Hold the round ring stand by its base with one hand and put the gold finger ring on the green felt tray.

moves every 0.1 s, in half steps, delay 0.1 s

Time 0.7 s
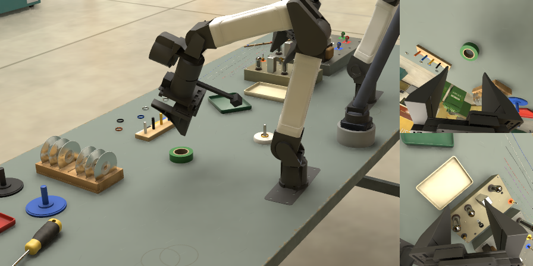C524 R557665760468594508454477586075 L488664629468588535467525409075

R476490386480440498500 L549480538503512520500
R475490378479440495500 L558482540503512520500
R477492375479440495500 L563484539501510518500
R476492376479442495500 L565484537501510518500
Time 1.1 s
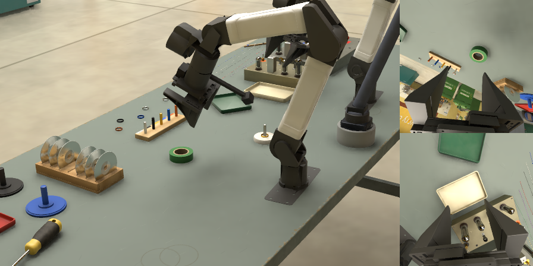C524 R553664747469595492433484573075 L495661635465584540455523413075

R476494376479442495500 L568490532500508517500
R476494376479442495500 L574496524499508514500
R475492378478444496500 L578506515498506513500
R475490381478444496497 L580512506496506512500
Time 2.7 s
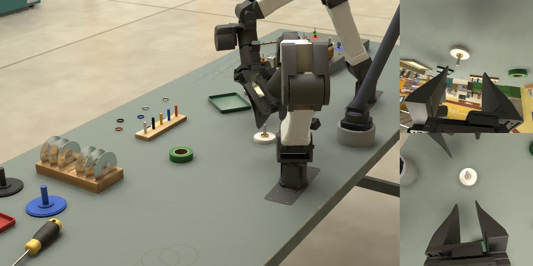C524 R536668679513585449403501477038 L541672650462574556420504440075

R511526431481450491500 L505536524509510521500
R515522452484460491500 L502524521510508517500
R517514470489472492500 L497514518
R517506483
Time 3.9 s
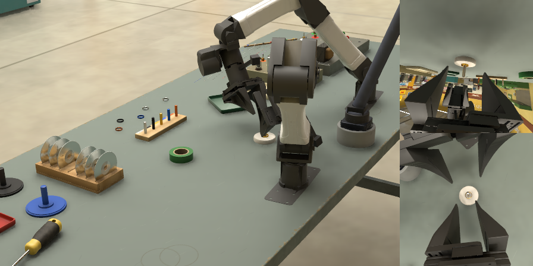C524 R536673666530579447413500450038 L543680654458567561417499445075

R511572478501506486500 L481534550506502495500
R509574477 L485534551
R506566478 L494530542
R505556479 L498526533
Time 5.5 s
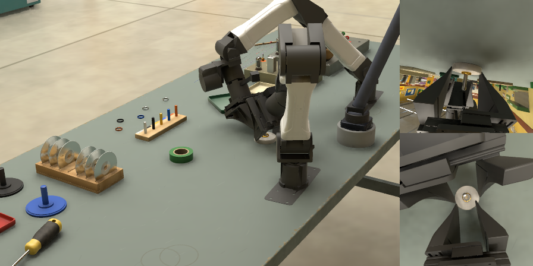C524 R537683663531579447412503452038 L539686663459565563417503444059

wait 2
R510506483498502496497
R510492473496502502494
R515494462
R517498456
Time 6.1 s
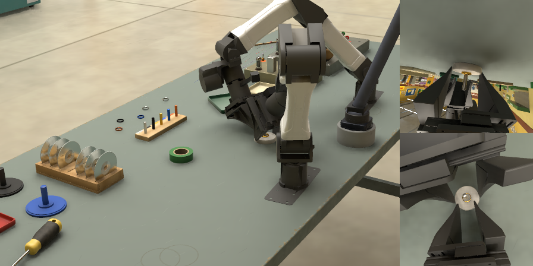C524 R537683663532579447412503452032 L539686663459565563417502444059

R514514463497500500500
R510530475500502497500
R505528486500502497500
R505528489501502496495
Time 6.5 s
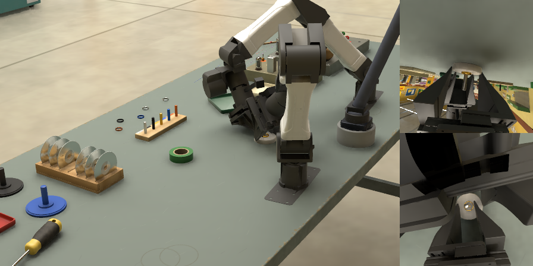C524 R540686659533579448413504451032 L539686663459565563417502444059

hold
R506528492501502496495
hold
R507526493501500496495
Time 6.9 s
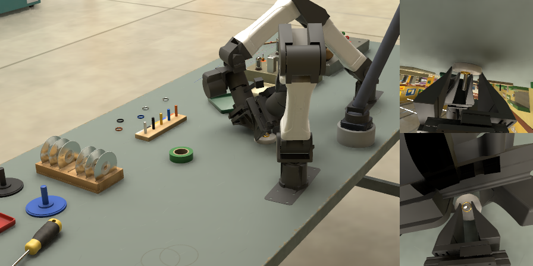C524 R540686658532578447412503452022 L539686662459565563417502444059

hold
R509526494504500495500
hold
R509526494504500495495
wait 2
R500488497497500500500
R491452499490498503500
R490428500484498501500
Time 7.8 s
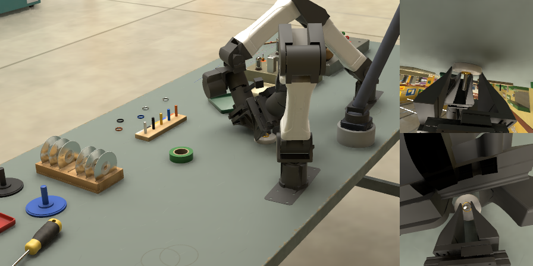C524 R540686658532578446412503452020 L539686663459565563417502444059

R490412500478498499500
R494420501476498492500
R500438507477500484500
R495446516480500483500
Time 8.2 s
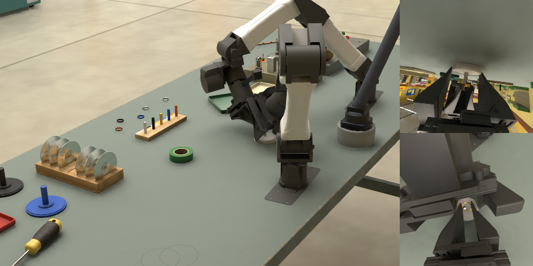C524 R538678658534573441413502451020 L539686663459565563417502444059

R490456527486500485500
R485478544494498488500
R484498555501498491500
R491508550504496491500
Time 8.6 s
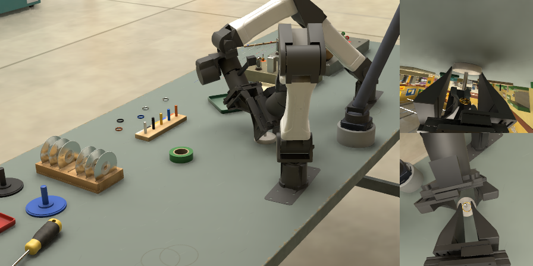C524 R535672663535570437412501452020 L539686663459565563417502444059

hold
hold
hold
R496506522505500504500
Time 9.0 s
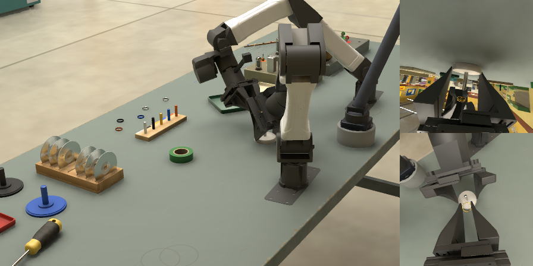C524 R535671666537569438413503452020 L539686663459565563417502444059

R486500539507506510500
R471500573513516512500
R462500611520526510500
R455492640525530513500
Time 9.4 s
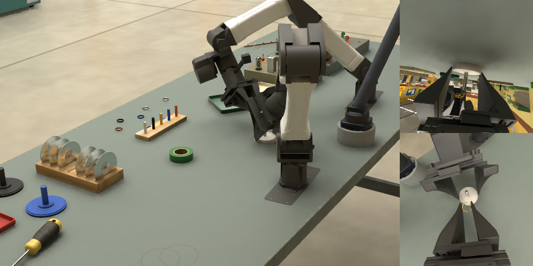C524 R533674673534571439410506456020 L539686663459565563417502444059

R453486656528530516500
R454482662530528517500
R455484660531528515500
R453504656532528511500
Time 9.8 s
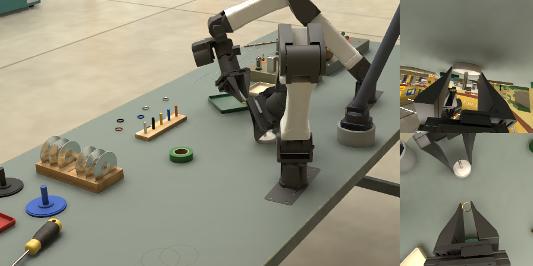C524 R526673693522578442405505471020 L539686663459565563417502444059

R452524648534530507500
R456552639531530505500
R464584627529528501500
R472602600523522499500
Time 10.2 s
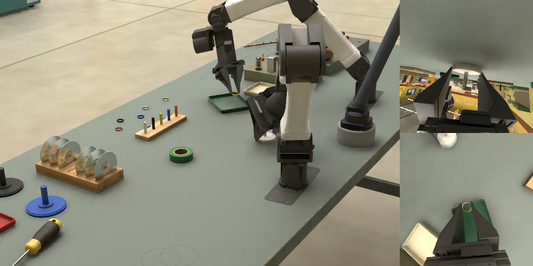C524 R520676714511586450401505486020 L539686663459565563417502444059

R481610570517514497500
R494604542511504495500
R501584523507498497500
R501558513
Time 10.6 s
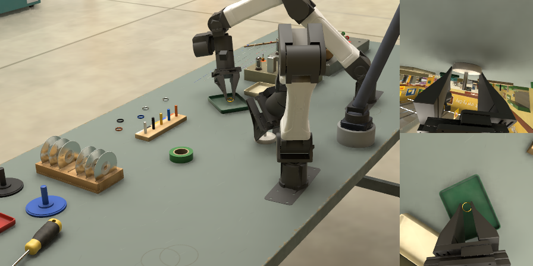C524 R518687724508589455400505493020 L539686663459565563417502444059

R500540510503496502500
hold
hold
R501534508504498501510 L502510497498502499516
R501534508504498501505
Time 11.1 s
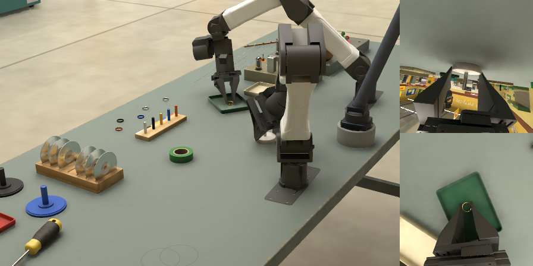C524 R517689724507589455400504493029 L539686663459565563417502444068

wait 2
R506510509 L502496497500500500500
R505474511504496501500 L504472498503498500500
R506450519503496500500 L508446489506496499500
R506436529502496497500 L516420475507494500500
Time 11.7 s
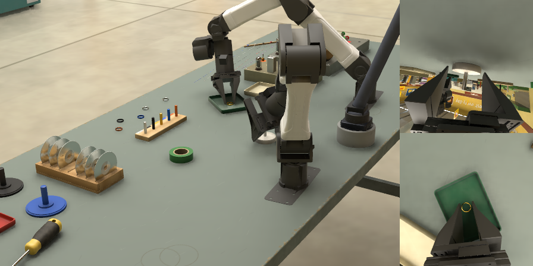C524 R517688724507589455400504492025 L539685662459566563417502444075

R499426542502496497513 L523402465507494500500
R491428553503498502500 L524400450
R486444557504498505514 L517420439
R484468553505498506500 L507446436
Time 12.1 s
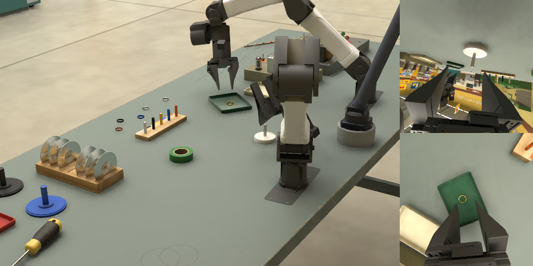C524 R513675730501590457400497493050 L545670660462561569416508446075

R488492541505496504500 L498468442
R496508526
hold
hold
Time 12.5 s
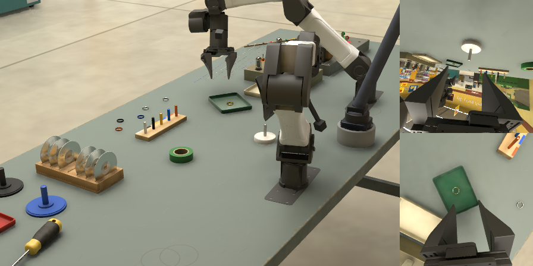C524 R510672734497591459401493492050 L546668653459564565417504444075

hold
hold
hold
hold
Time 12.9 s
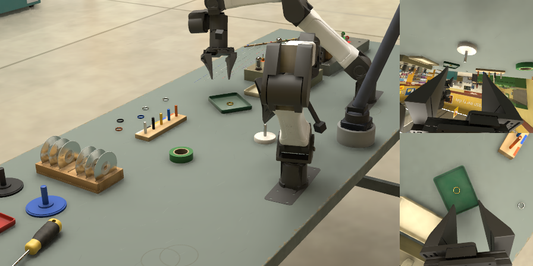C524 R511672734498591459401494492050 L545668652458565563418503443075

hold
hold
hold
hold
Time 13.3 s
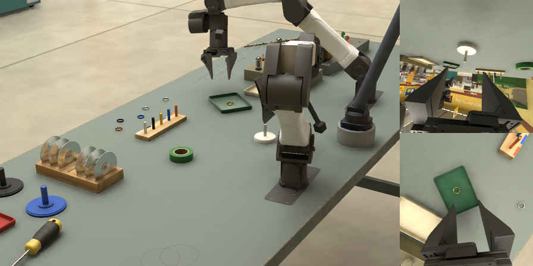C524 R511672734498591459401494492050 L545668652458565563418503443075

hold
hold
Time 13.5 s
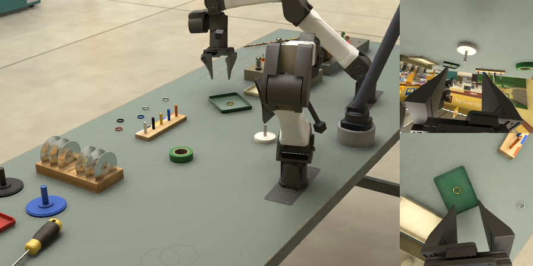C524 R511672734498591459401494492050 L545668652458565563418503443075

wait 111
L497484500
done
